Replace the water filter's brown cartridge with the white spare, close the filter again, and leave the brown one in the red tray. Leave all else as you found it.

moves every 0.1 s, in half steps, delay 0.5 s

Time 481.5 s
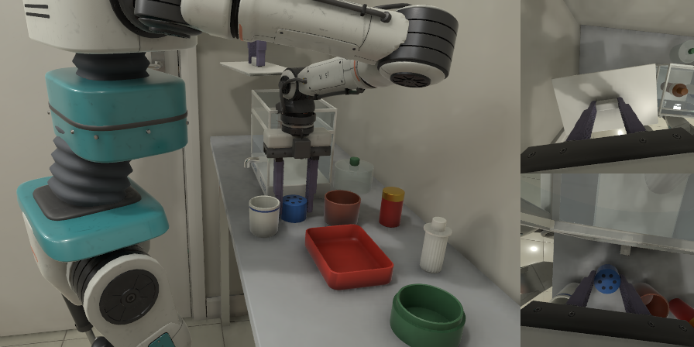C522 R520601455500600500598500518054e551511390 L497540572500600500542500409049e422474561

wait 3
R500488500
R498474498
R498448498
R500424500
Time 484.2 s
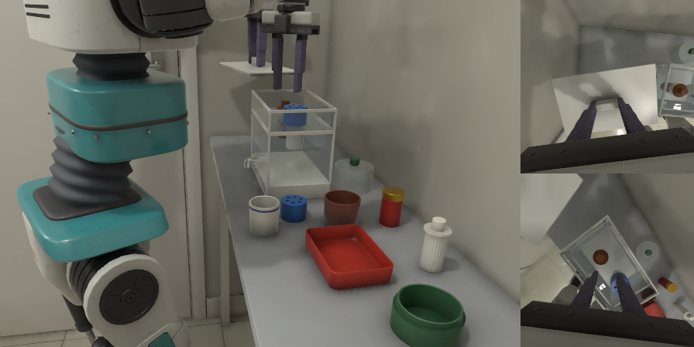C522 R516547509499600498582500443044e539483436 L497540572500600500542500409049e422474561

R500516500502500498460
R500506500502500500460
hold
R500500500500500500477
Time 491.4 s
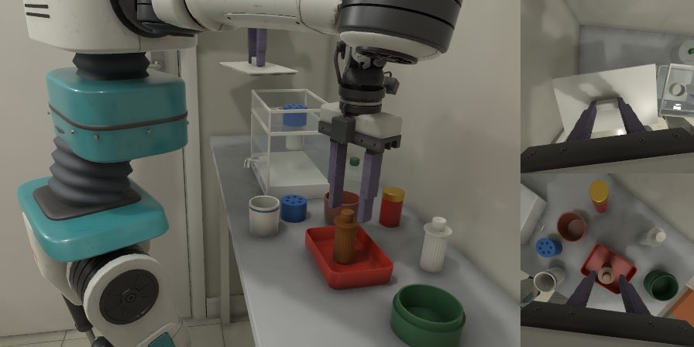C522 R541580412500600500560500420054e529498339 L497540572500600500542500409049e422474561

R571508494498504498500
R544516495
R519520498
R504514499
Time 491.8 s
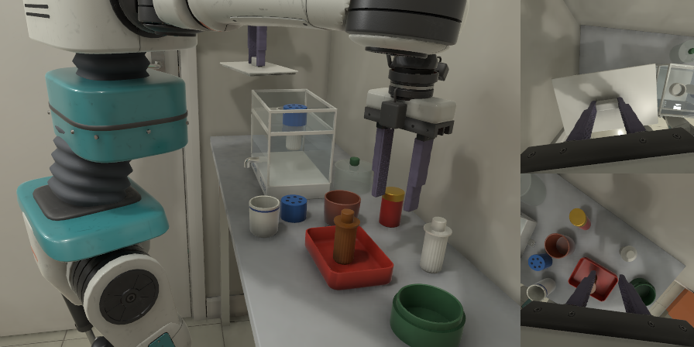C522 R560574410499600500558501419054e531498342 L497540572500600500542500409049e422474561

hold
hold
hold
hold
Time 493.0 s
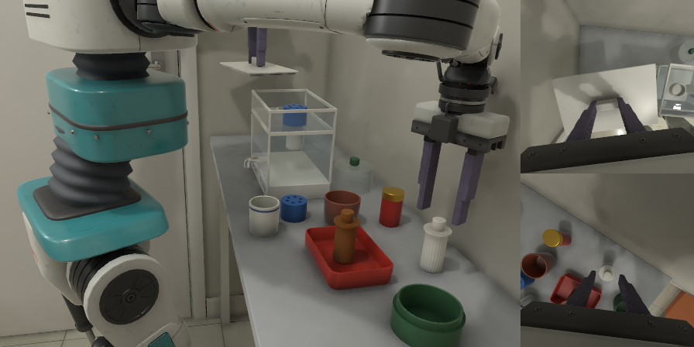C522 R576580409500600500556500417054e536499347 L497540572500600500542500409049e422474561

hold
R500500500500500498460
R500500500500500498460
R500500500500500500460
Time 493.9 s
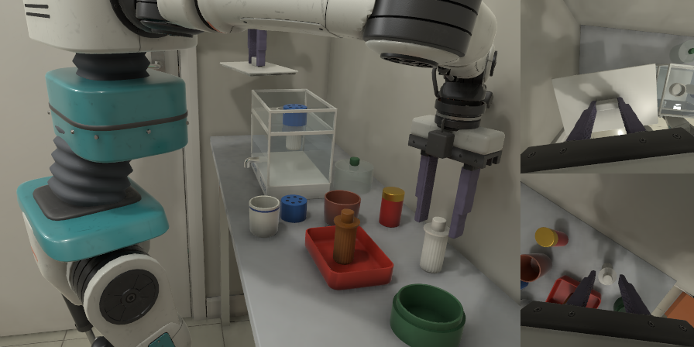C522 R576585409501600500556500417054e536500347 L497540572500600500542500409049e422474561

hold
hold
hold
hold
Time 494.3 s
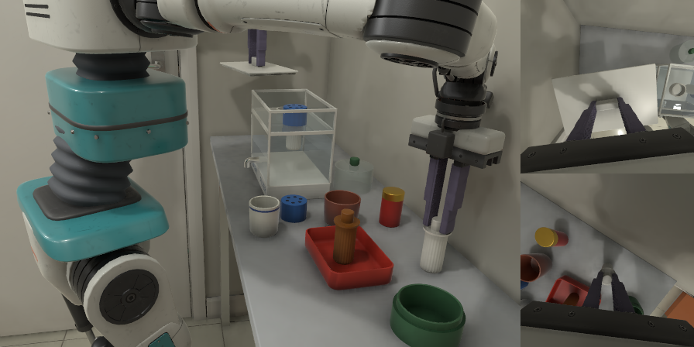C522 R576585409500600500556500417021e536500348 L497540572500600500542500409049e422474561

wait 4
R500486500
R499468504
R490446518500498500500
R481430535e509484508
R468426559500494502500e520484524
R458430575500492502500e529486539
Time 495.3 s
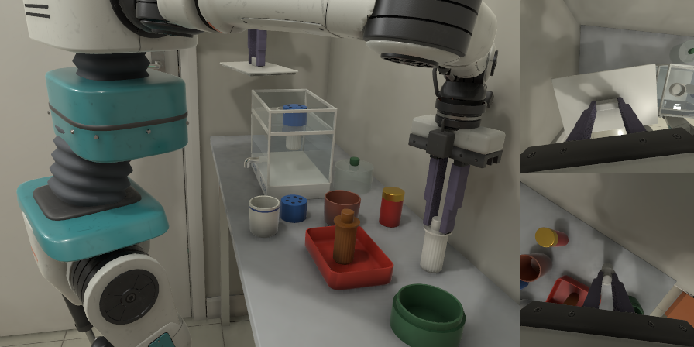C522 R576584409500600500556500417020e536500348 L497540572500600500542500409049e422474561

R455432583500492500500e529484549
R454432585500494500500e532476555
R452432584502494502500e532476564
R452432584502492502500
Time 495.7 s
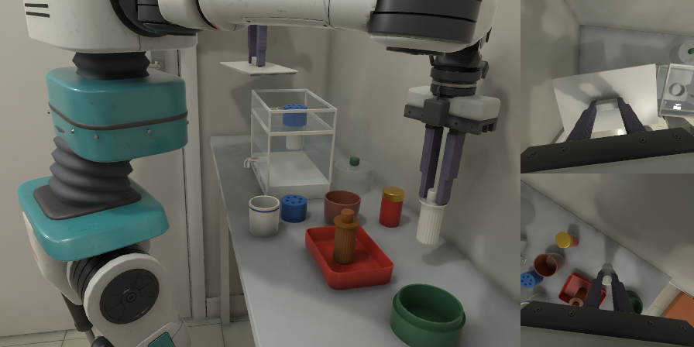C522 R574574413501600500557500418020e536498348 L497540572500600500542500409049e422473561

R453432582500492500500
R453432582500492500500
R454432585502492500500
R454434585502494500500
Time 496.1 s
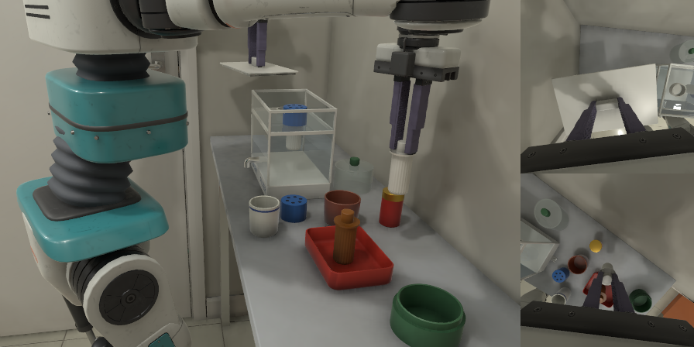C522 R563556433500600500562499421020e543494358 L497540572500600500542500409049e422474561

R452440586500494500500e504458591
R449448592500492500500
R447464597500492500500
R445478601502492500500
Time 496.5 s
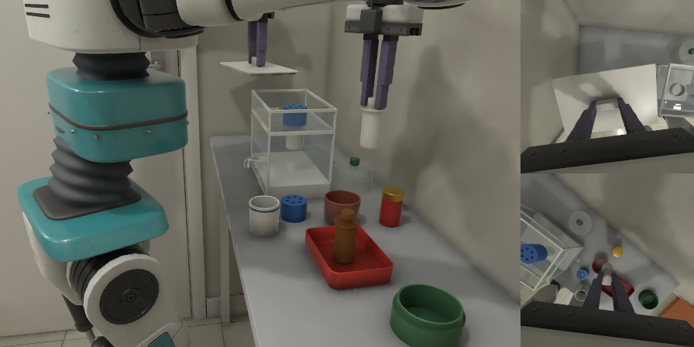C522 R553541451500600500566500425020e549488375 L497540572500600500542500409049e422474561

R445490601502492500500
R445498601502492500500
R442500603502492500500
R442500603502494498500e452486596
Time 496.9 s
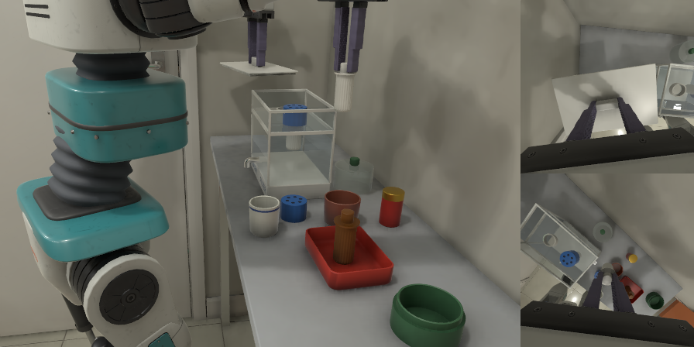C522 R542529471500600499570499429020e550479396 L497540572500600500542500409049e422474561

R445502597502494498500
R451506588502494500500
R466528565502494500500
R482546537
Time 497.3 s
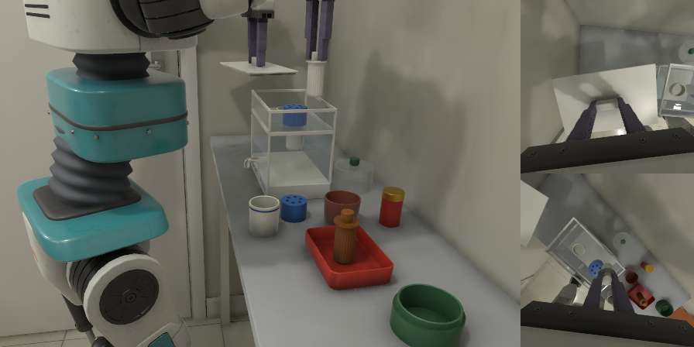C522 R529527494500600499574500433020e545476420 L497540572500600500542500409049e422474561

R495542513
R502528502
R502514500
hold
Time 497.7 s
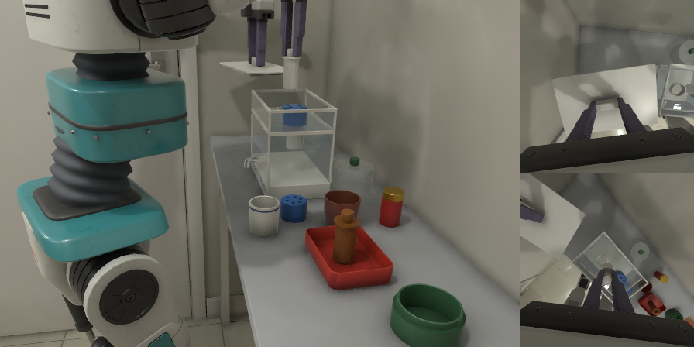C522 R517528514500600499577500437020e533475440 L497540572500600500542500409049e422474561

R500500498
hold
R500500498
R500508500
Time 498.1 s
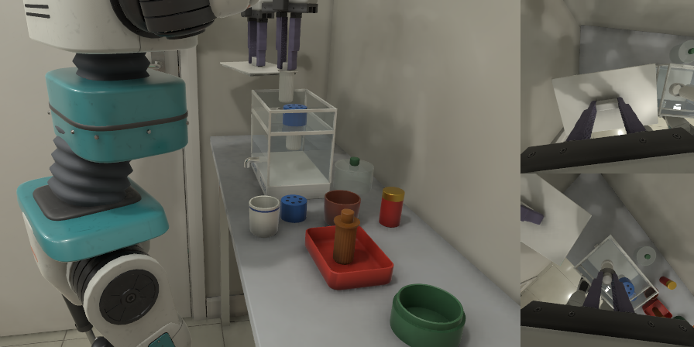C522 R516536517500600500578500437020e531479444 L497540572500600500541500409049e422474561

R500518500
R500522500
R500522500
R500526500
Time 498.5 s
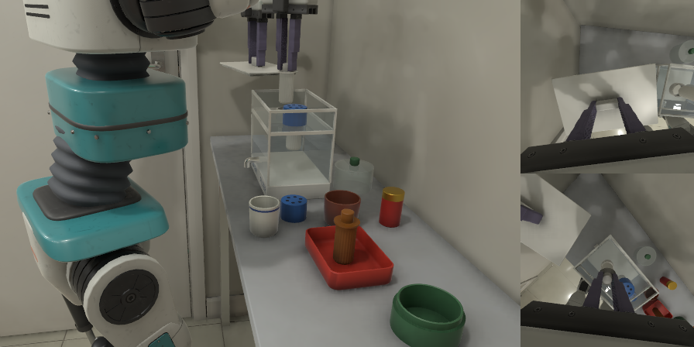C522 R516536517500600500578500437020e532479444 L497540572500600500542500409049e422474561

R500532498
R500542498
R502556500
R502562500
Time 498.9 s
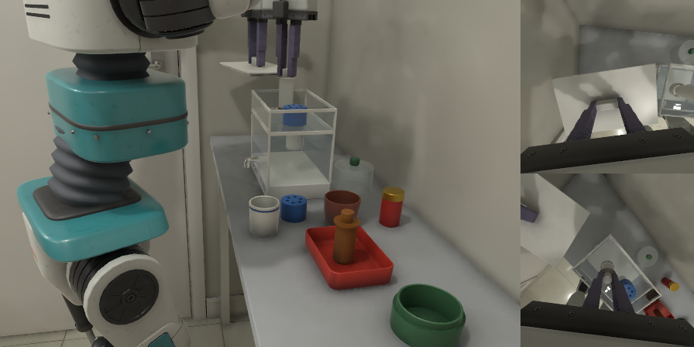C522 R516540517500600500578500437020e532481444 L497540572500600500542500409049e422474561

R500560500
R500556500
R500552500
R500546500
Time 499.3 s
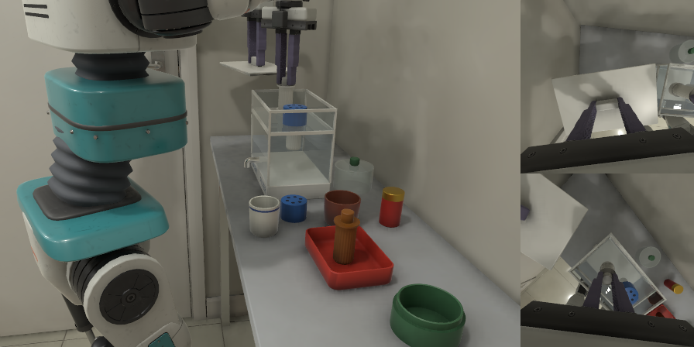C522 R516546517500600500578500437020e533483444 L497540571500600500542500409049e422474561

R500540500
R500536500
R500538500
R500540500
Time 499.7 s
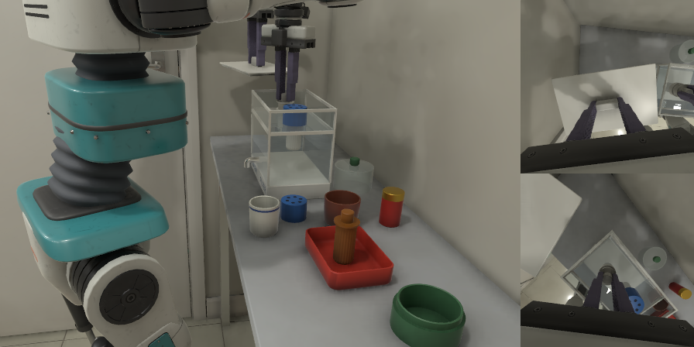C522 R516555517500600500578500437020e534488444 L497540571500600500542500409049e422474561

hold
hold
R500544500
R500550500
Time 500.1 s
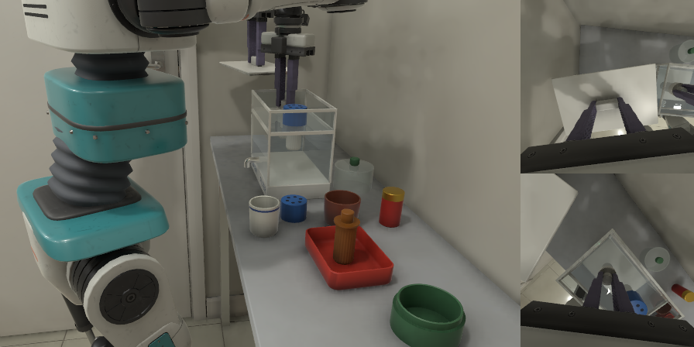C522 R516559517500600500578500437020e534491444 L497540571500600500542500409049e422474561

hold
hold
R500526500
R500506500498500502524
R500502500
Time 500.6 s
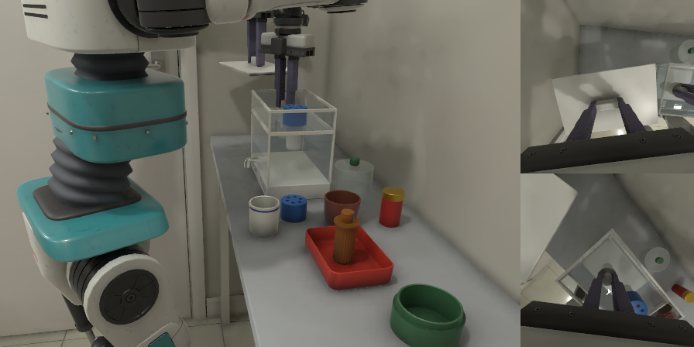C522 R516559517501600501578500437020e534491444 L496540571500600500542500409049e422474561

hold
hold
R498498500
R498486500
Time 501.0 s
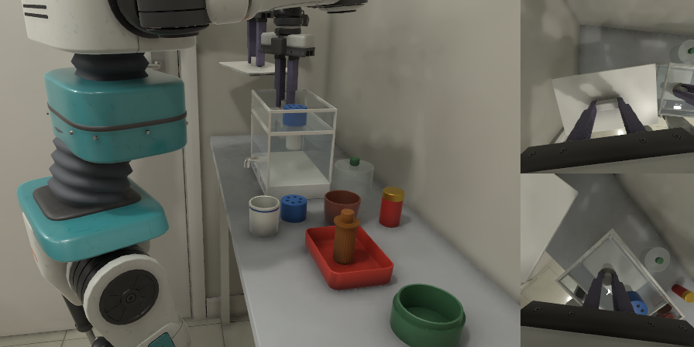C522 R516559517500600501578500437020e534491444 L497540571500600500542500409049e422474561

R500470498500500500530
R500448488500496500500
R502438472500490500500
R505456436500480500500
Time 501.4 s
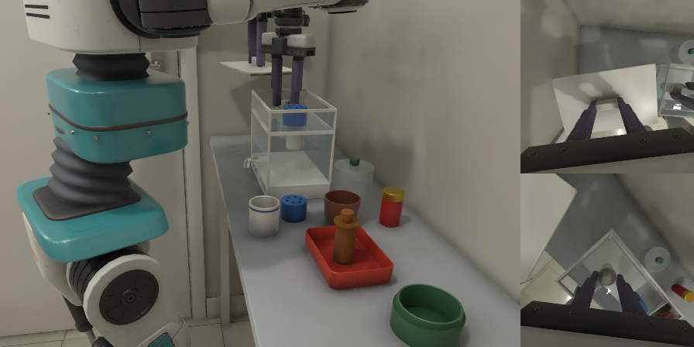C522 R516559517500600500578500437044e534491444 L497540572500600500542500409049e422474561

R506484401500472500500
R507498385500466500500
R508502381498464500500e545498399
R506502381498464502500
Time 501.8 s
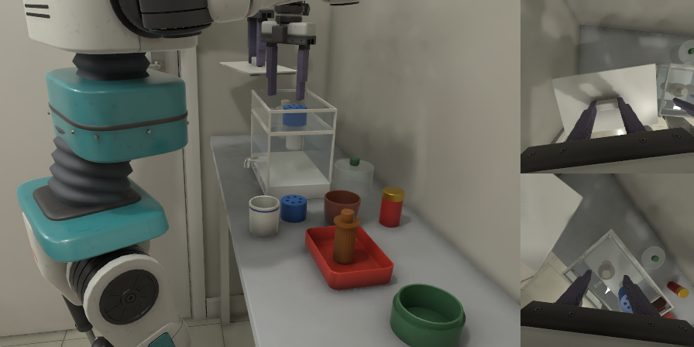C522 R516553516500600500579500438074e535488443 L497540572500600500542500409049e422474561

R506502381498464502500
R506506381498464502500
R505514385498462500500
R505546405498458500500
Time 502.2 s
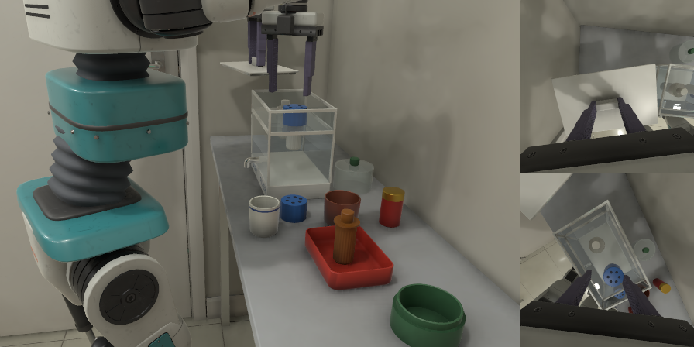C522 R518547494501600501591500458074e544485427 L497540572500600500541500409049e422474561

R504578429496456501500
R502602460496460501500e501548465
R501610486498464500500e500544488
R499604496500470500500
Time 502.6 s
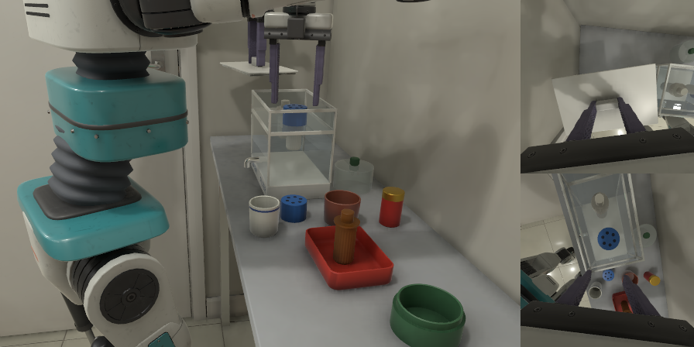C522 R519547468500600502599500485074e551486403 L497540572500600500542500409049e422474561

R498592498500480500500
R500580500500490500500
R500570500500496500500
R500550500
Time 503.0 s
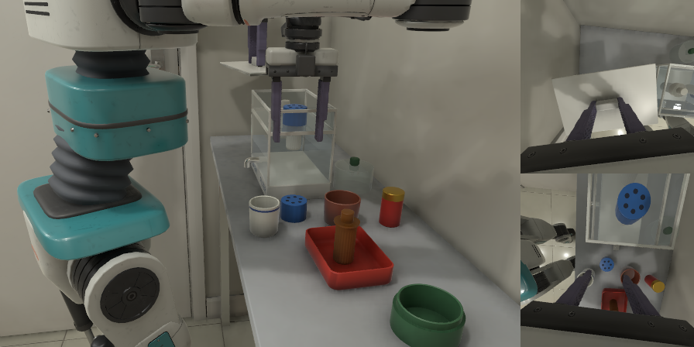C522 R520565455500600500599500516074e552495387 L497540572500600500542500409049e422473561

R500532500
R500514500
hold
hold
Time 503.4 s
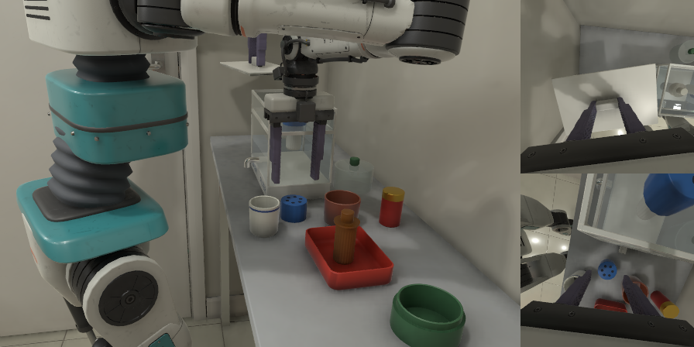C522 R520585455500600500596500529074e551504388 L497540572500600500542500409049e422474561

hold
hold
R500512500
R500524500
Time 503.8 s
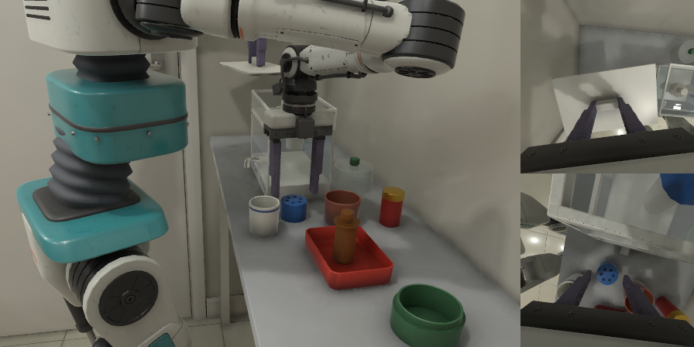C522 R520591455500600500596500529074e551508388 L497540572500600500542500409049e422474561

R500536500
R500540502
R500534502
R500522500
R500510500
hold
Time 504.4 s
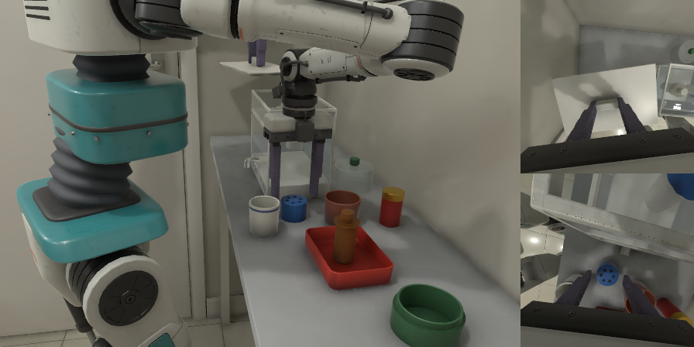C522 R520594455500600500596500529074e551509389 L497540572500600500542500409049e422474561

hold
R500500500500498498460
R500500500500500498460
R500500500500500500460
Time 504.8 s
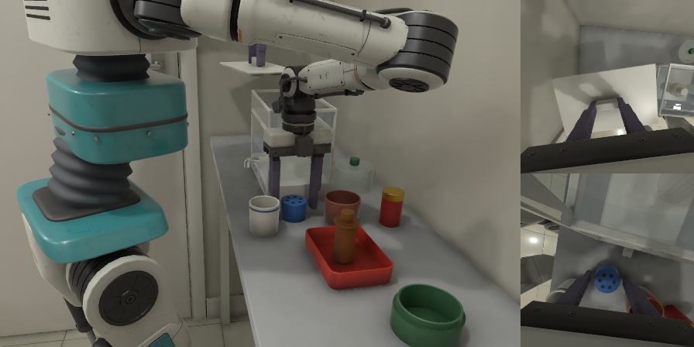C522 R520601455500600500596500529074e550513390 L497540572500600500542500409049e422474561

hold
R500500498500500500460
R500500498500500500490
R500500500500500500490
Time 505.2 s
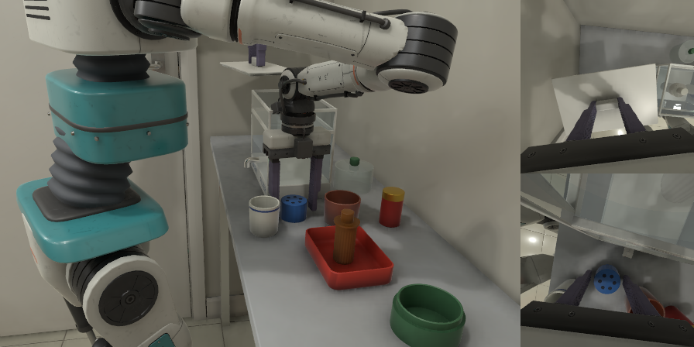C522 R520601455500600500595500530074e550513390 L497540572500600500542500409049e422474561

R500500500500500500490
hold
hold
hold
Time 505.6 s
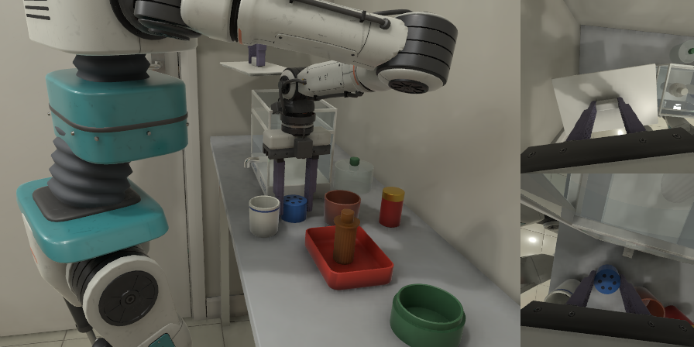C522 R520601455500600500595500530054e550513390 L497540572500600500542500409049e422474561

hold
R500484500
R500466500
R500444500
R500426500
R500418502
R500416502500502502500
R499406506500508502500e504448499
R500396510500512500500
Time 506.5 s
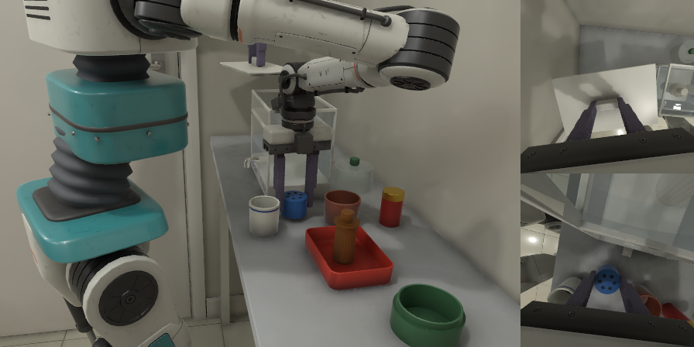C522 R520598455500600500595500530054e550511389 L497540572500600500542500409049e422474561

R499390516498512500500
R498390522498514500500
R497398542500518500500
R497416567500520500500
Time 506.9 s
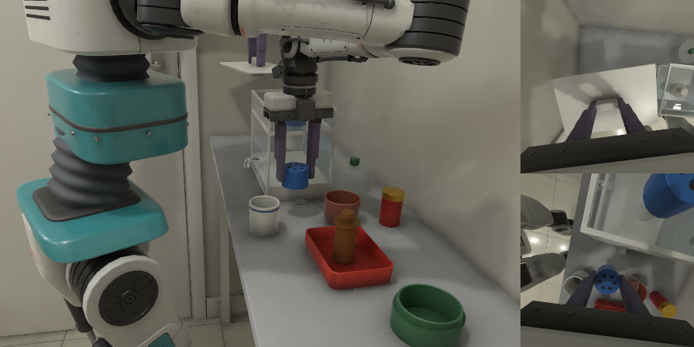C522 R520580455500600500596500529054e551503387 L497540572500600500542500409049e422474561

R495448593500518500500
R494478611500516500500e483476605
R494496617502516500500
R494500619502516498500
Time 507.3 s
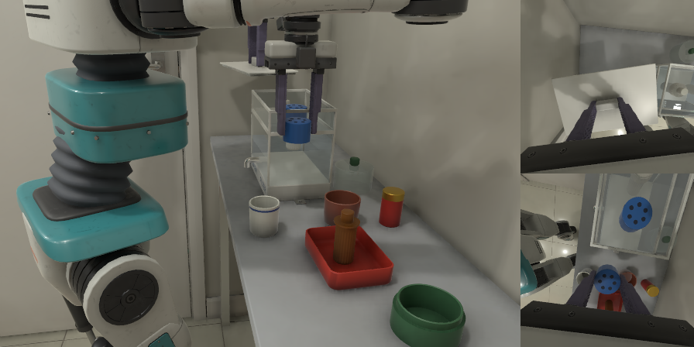C522 R519556459500600500598500520054e552491391 L497540572500600500542500409049e422474561

R494502619502516498500
R494504617502516498500
R496506609504514499500
R497514593504512499500
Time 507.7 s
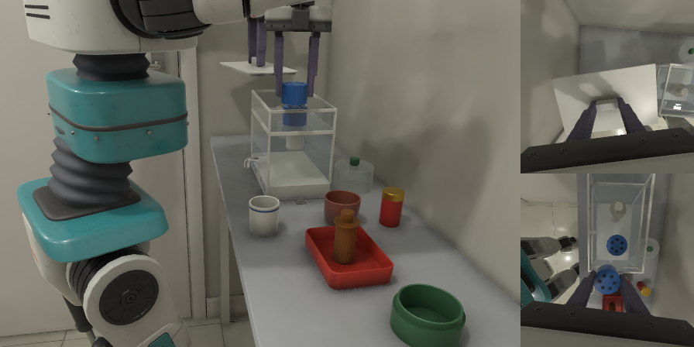C522 R518544478500600499600500506054e549484410 L497540572500600500542500409049e422474561

R501534557502508498500
R503554523
R505550505
R502532500
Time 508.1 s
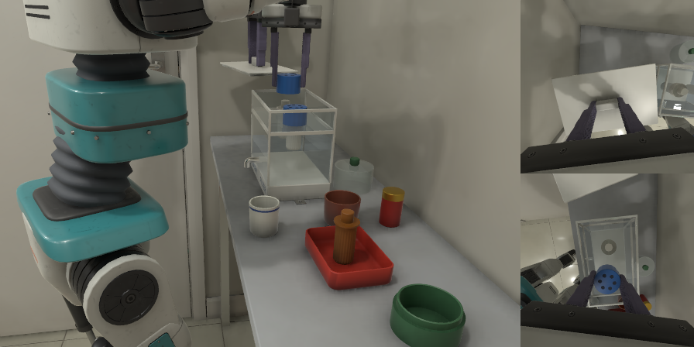C522 R517543503499600499600500493054e540483433 L497540572500600500542500409049e422474561

R500516500
hold
hold
hold
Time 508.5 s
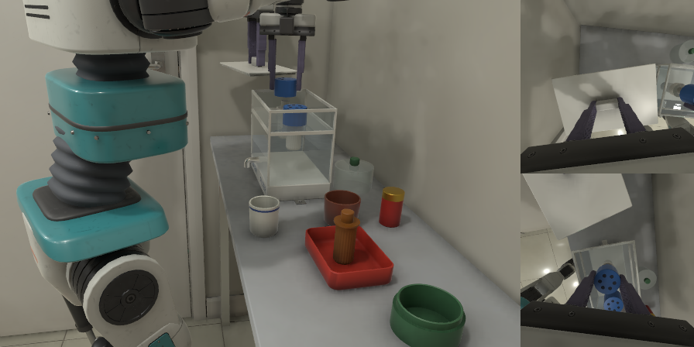C522 R516548517500600499599500487054e533487444 L497540572500600500542500409049e422474561

R500506500
R502512500
R502516500
R500516500
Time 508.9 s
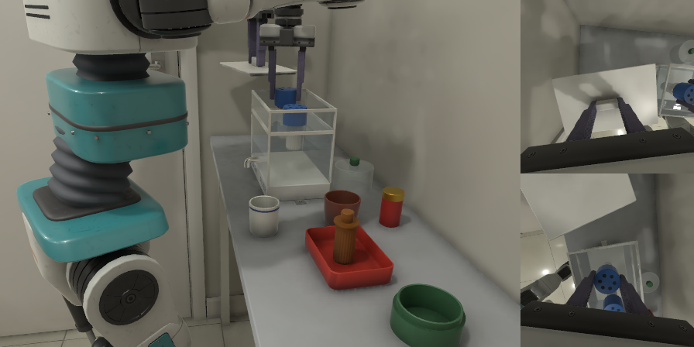C522 R516554517500600500599500487054e534489444 L497540572500600500542500409049e422474561

R500514500
R500512500
hold
hold
hold
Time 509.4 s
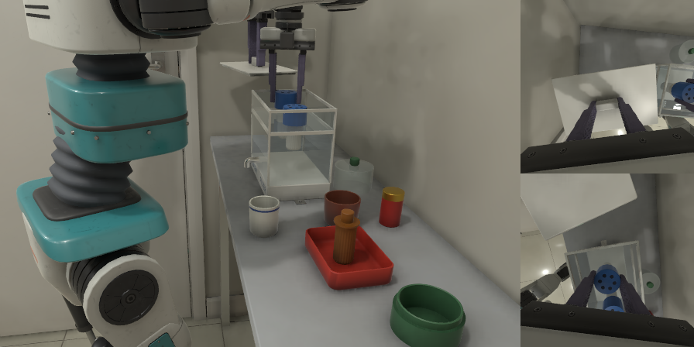C522 R516557517500600500599500487054e534490444 L497540572500600500542500409049e422474561

R502504500500530500500
R502504500500564500500
R502504500500584500500
R500504500500596500500
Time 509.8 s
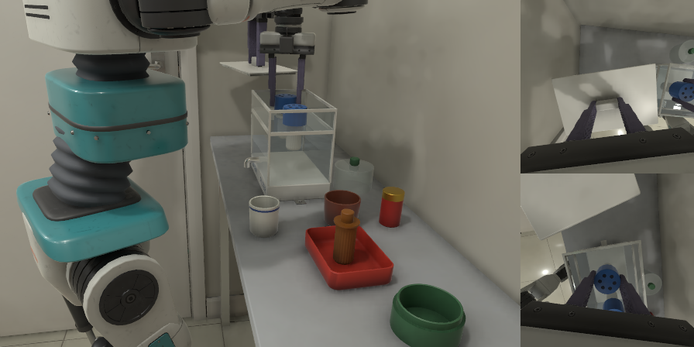C522 R516559517500600500599500487054e534491444 L497540572500600500542500409049e422474561

R500504500500602500500
R500504500500604500500e500492498
R500504500500604500500
R500504500500604500500
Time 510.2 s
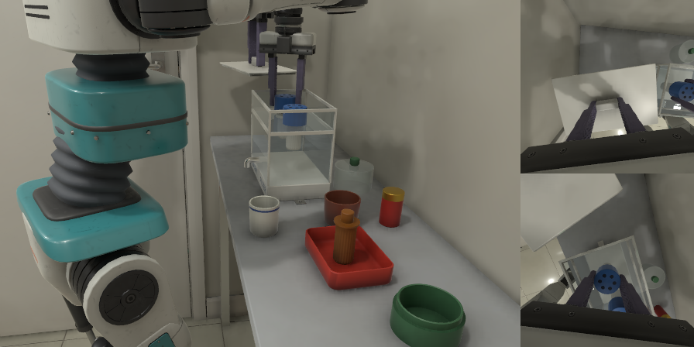C522 R516559517500600500594500465054e534491444 L497540572500600500542500409049e422474561

R500504500500604500500
R500504500500602500500
R500504500500602500500
R500504500500604500500
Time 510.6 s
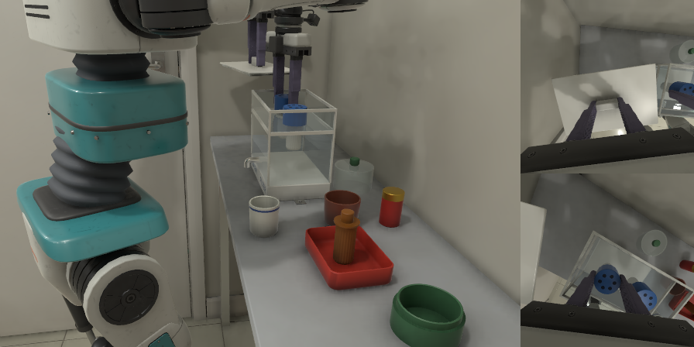C522 R516559517500600500545500410054e534490444 L497540572500600500541500409049e422474561

R500504500500604500500
R500504500500602500500
R500504500500602500500
R500504500500604500500e498488500
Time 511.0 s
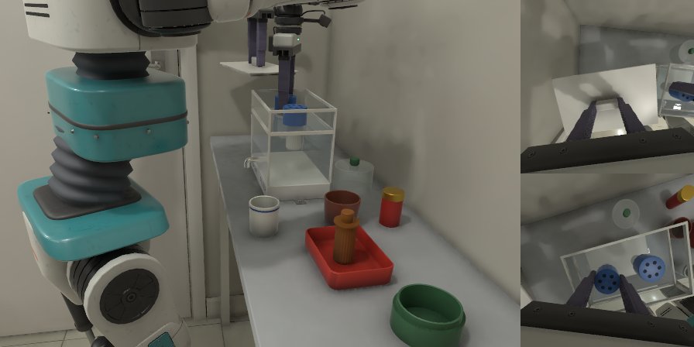C522 R516559517500600500478500403054e534489444 L497540572500600500542500409049e422474561

R500504500500604500500
R500504500500602500500
R500504500500602500500
R500504500500604500500
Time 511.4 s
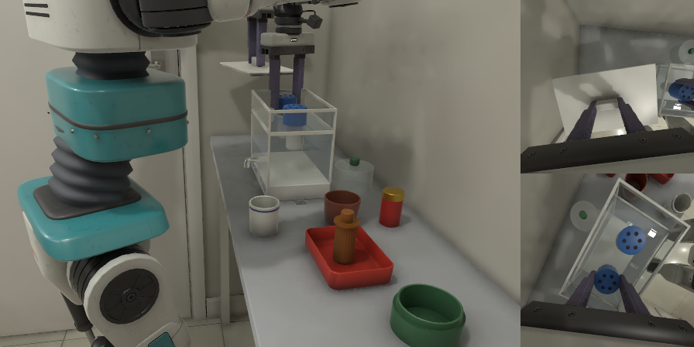C522 R516559517500600500411500455054e534488444 L497540572500600500542500409049e422474561

R500504500500604500500
R500504500500602500500
R500504500500602500500
R500504500500604500500
